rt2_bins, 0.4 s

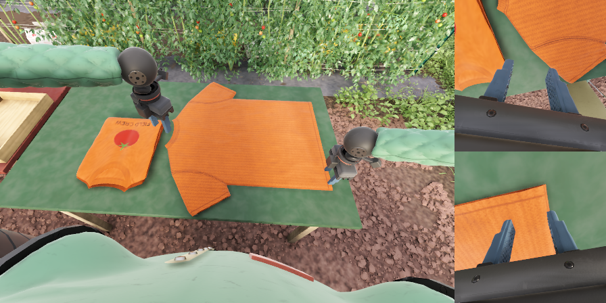R 523 -320 68, 0 0 -100, -100 -9 0, 45. L 530 284 244, 0 1 -100, -40 -92 -1, 45. Base. Head 8 56. Camera 131 10 740, 55 8 -83, 14 -99 0

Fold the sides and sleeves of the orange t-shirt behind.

0 128 127 121 128 128 128 151 98 107 99 127 128 80 151 128 128 128 128 128
